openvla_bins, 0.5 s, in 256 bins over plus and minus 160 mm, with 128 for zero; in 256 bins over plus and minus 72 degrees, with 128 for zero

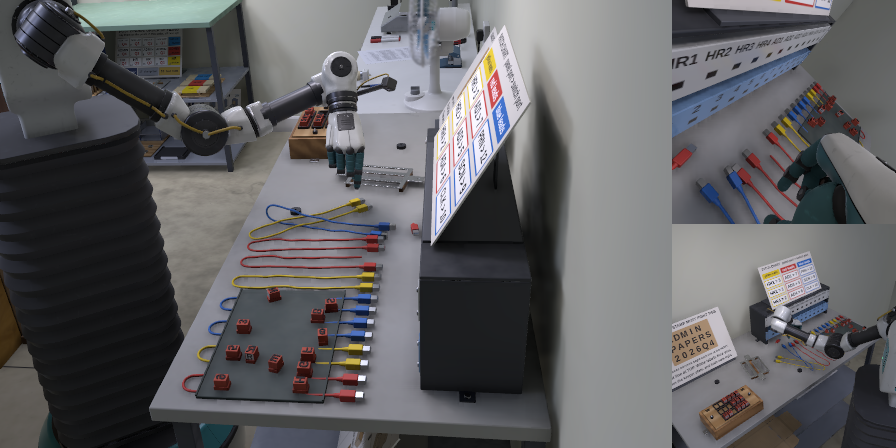R 41 -95 1431, 6 87 48, 6 48 -88, 14, tips 15 27 124, 16 67 126, 6 44 74, -10 40 66, -21 39 59. Base. Camera 1570, -7 -87 -48

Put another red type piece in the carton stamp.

128 128 128 128 128 128 38 128 128 128 128 128 128 128 128 128 128 128 128 128 128 128 98 53 102
